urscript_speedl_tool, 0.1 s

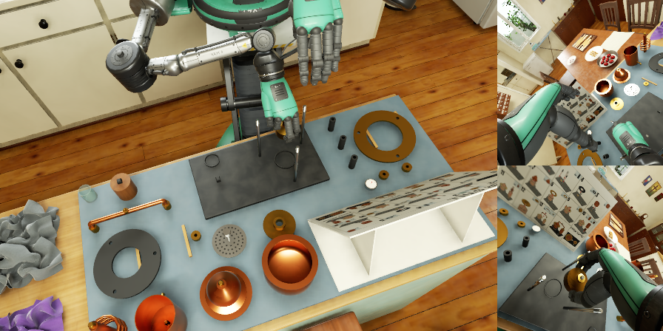R 44 749 561, -1 100 -1, 31 -1 -95, 44, tips 15 17 124, 24 76 125, 6 75 125, -10 43 56, -22 42 51. L 66 469 511, 0 100 0, -9 0 100, 96, tips 15 12 123, 21 -106 124, 4 -106 125, -13 -107 122, -28 -104 102. Base. Camera 929, -6 85 52, 100 7 0

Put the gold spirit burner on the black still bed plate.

speedl(in_tool([0.004, -0.006, 0.240, 0.00, 0.05, 0.03]), a=5) # right
rq_move(178) # right
set_thumb([0.000, 0.000, 0.000]) # right
set_index([0.000, 0.000, 0.000]) # right
set_middle([0.000, 0.000, 0.000]) # right
set_ring([0.000, 0.000, 0.000]) # right
set_little([0.000, 0.000, 0.000]) # right
speedl(in_tool([0.000, 0.000, 0.000, 0.00, 0.00, 0.00]), a=5) # left
rq_move(0) # left
set_thumb([0.000, 0.000, 0.000]) # left
set_index([0.000, 0.000, 0.000]) # left
set_middle([0.000, 0.000, 0.000]) # left
set_ring([0.000, 0.000, 0.000]) # left
set_little([0.000, 0.000, 0.000]) # left
set_base([0.000, 0.000, 0.00])
